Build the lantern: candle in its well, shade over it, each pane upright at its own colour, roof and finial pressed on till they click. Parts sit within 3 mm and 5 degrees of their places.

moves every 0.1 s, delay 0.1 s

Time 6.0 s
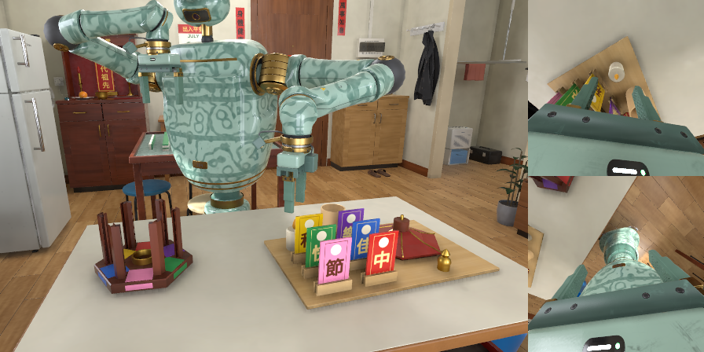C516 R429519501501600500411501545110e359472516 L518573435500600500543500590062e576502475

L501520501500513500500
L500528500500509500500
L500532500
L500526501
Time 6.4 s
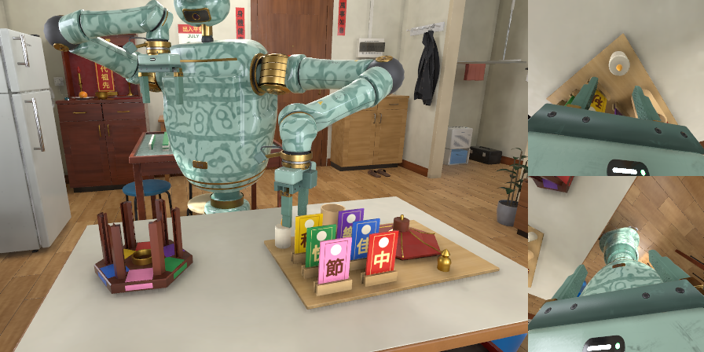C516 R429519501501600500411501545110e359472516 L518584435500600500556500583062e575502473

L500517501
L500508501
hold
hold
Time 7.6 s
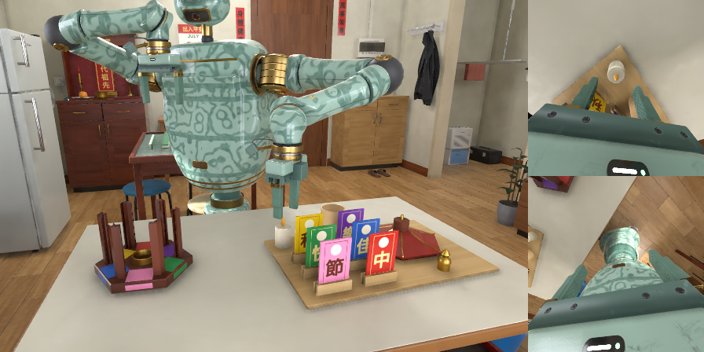C516 R429519502501600500411501545110e359472516 L512579439500600499555500583062e574502472

L499528501
L500520501
L500510501
L500503500
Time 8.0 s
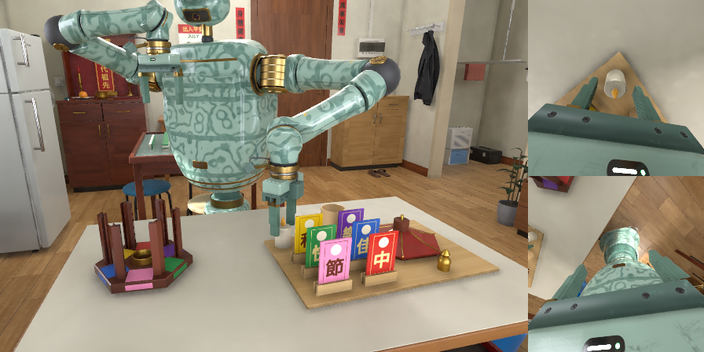C516 R430519501501600500411501545110e359472516 L512590439500600500555500583062e570502468

hold
hold
L500499500500500500496
hold
L500499500500500500496
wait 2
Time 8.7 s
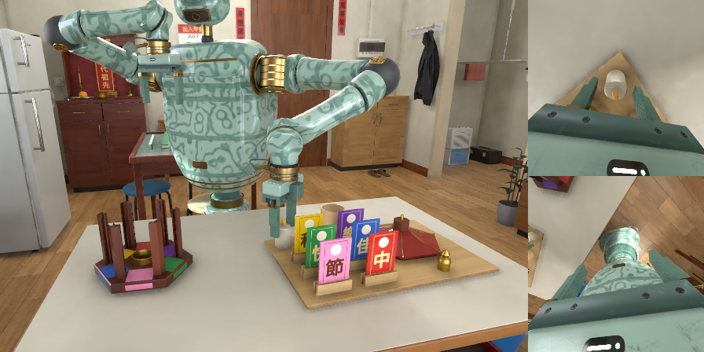C516 R429519501501600500411501545110e359472516 L512590439500600500555500583062e570503468

L500500501500500500496
hold
L500500501500500500496
L500499500500500500496
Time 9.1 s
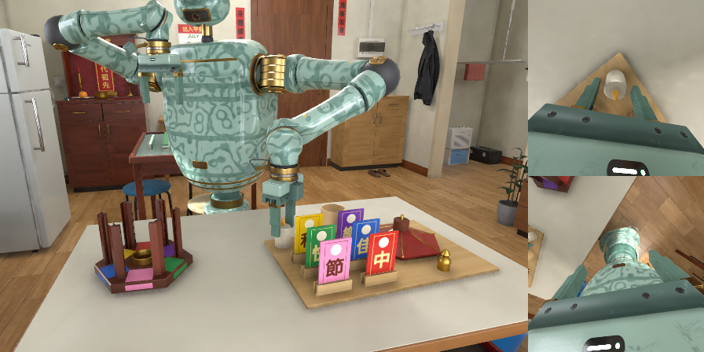C516 R429519501501600500411501545110e359472516 L512590439500600500555500583053e570503468

L500499500500500500496
L500499500500500500496
L500500500500500500496
L500500500500500500496
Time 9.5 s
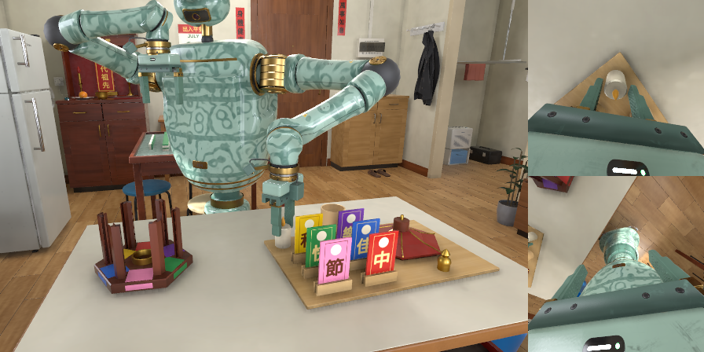C516 R429519501501600500411501545110e359472516 L512590439500600500555500583045e570503468

L500500501500500500496
L500499501500500500496
L500499501500500500496
L500499500500500500496
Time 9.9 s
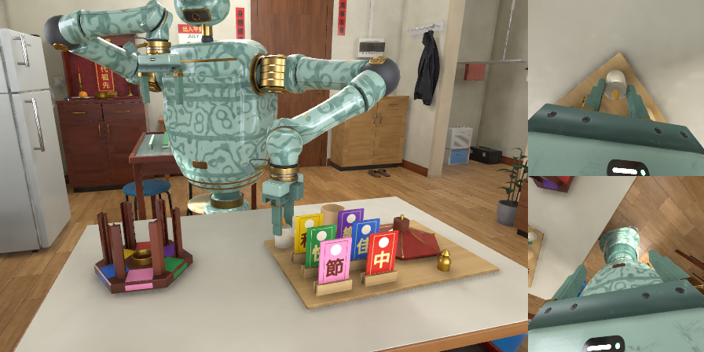C516 R429519501501600500411501545110e359472516 L512590439500600500555500583038e570503467

hold
L500498500500500500496
L500487500500498500505
L499473500500495500500
L494459499500492500500
L487452497500489500500
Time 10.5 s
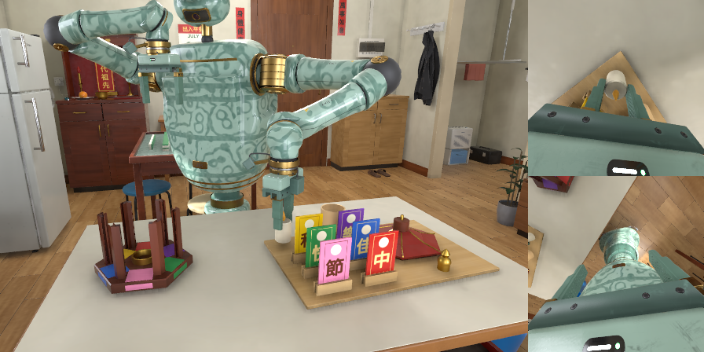C516 R430519501501600500411501545110e359472516 L512584439500600500553500585037e571502469

L476452493500487500500
L466457490501486500500
L459463488501486500500
L455467487500487499500
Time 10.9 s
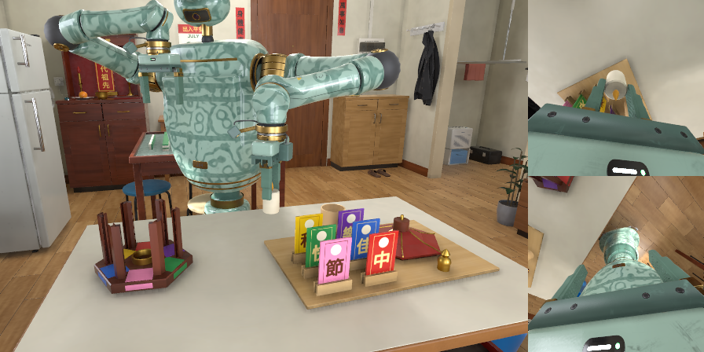C516 R430519502501600500411501545110e359472516 L502565436500600500536500593037e568497465

L453472486500487500500
L451476485500487500500
L449480485500487500500
L448483484500486500500
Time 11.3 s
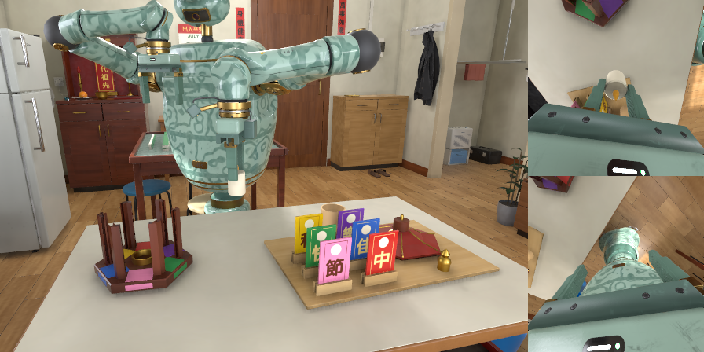C516 R429519501500600500411501545110e359472516 L483553431501600500518500598037e551488453

L447488484499486501500
L446493484499487501500e448487487
L446499484499487501500
L447505483499487500500
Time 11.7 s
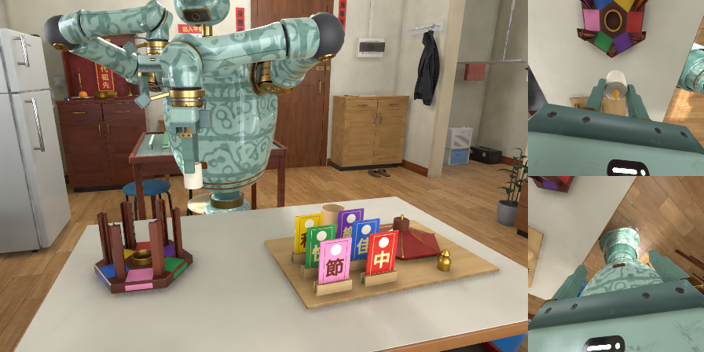C516 R429519501500600500411501545110e359472516 L460548424500600500498500600037e528481445

L451517485499487500500
L457528487499487501500
L473541491499489501500
L488549495499493501500
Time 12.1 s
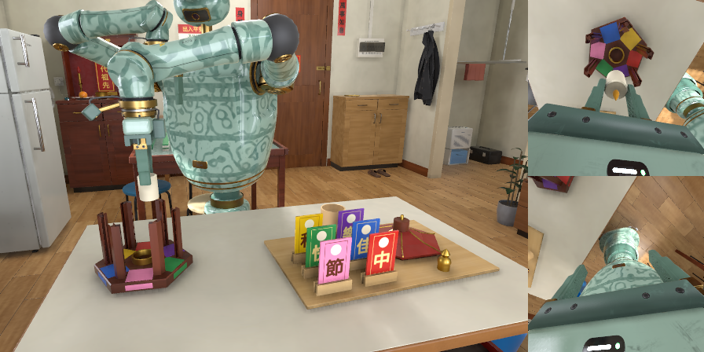C516 R429519501501600500411501545110e359472516 L439554418501600500479500598037e505484443

L498549498
L502541499
L502530500500500500500e497514500
L501519501
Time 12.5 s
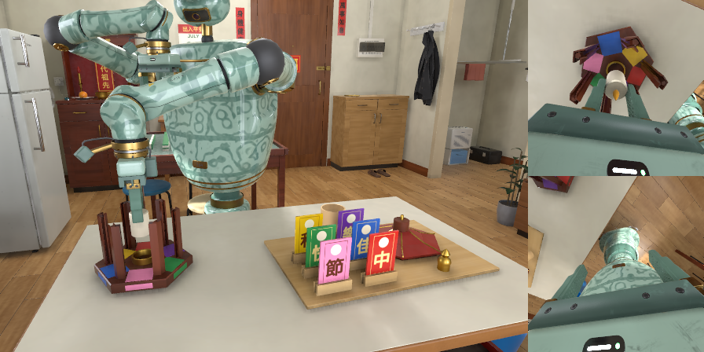C516 R429519501501600500411501545110e359472516 L436573417500600500472500596037e500495441

L501509500
hold
hold
hold
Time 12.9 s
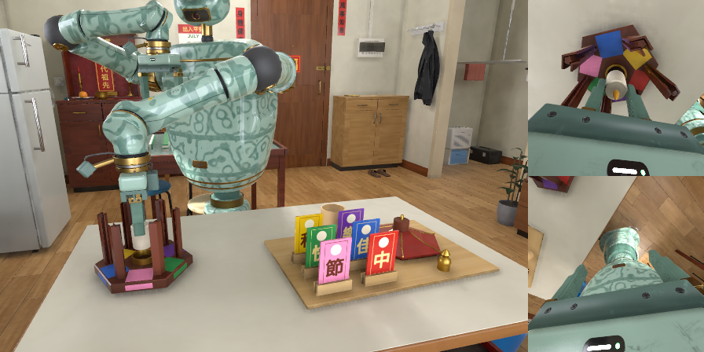C516 R429519501501600500411501545110e359472516 L436578417500600500472500596037e499498442

L500502502
L500506502499500500500
L501509502
L501510501
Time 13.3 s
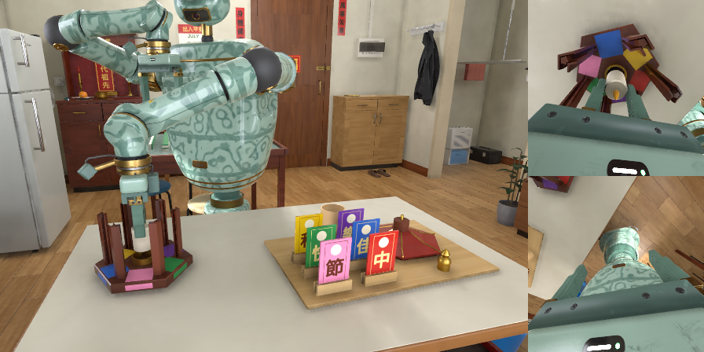C516 R429519501501600500411501545110e359472516 L436580417500600499472501596037e499498442

L500510500
L500510500
L500509500
L500508500
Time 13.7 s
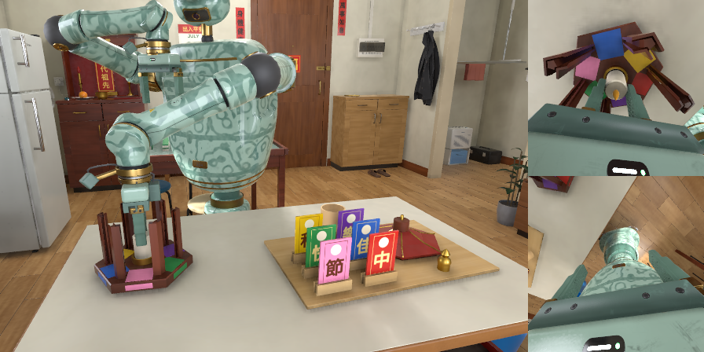C516 R429519501501600500411501545110e359472516 L436585417500600499472501596037e498501442

hold
L500501501
hold
hold
L500500501500500500517
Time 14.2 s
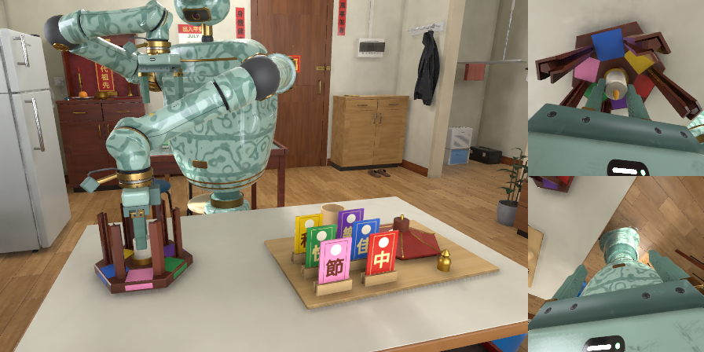C516 R429519501501600500411501545110e359472516 L436586417500600499472501596037e498502442

hold
hold
hold
L500493500
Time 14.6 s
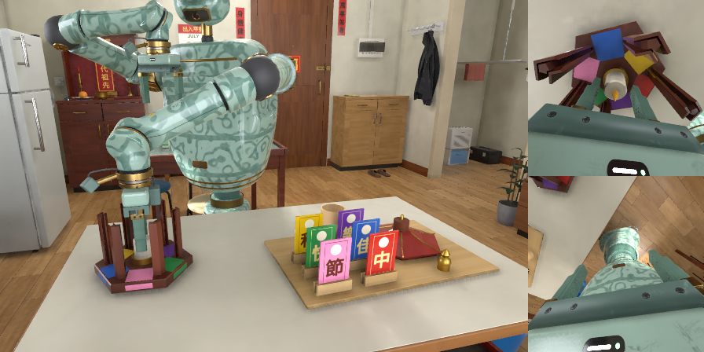C516 R429519501501600500411501545110e359472516 L436586417500600499472501596054e498503442

L500481500
L500466500
L501453500
L506448502
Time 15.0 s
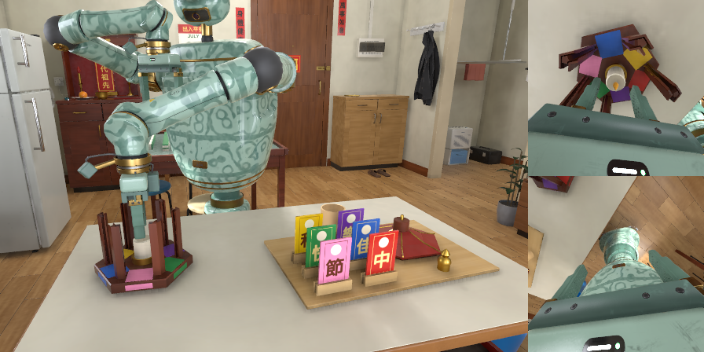C516 R429519501501600500411501545110e359472516 L436577417500600499472501596054e499498441

L515450505e520467502
L527459508501500500520e531470503
L540470512
L550482515
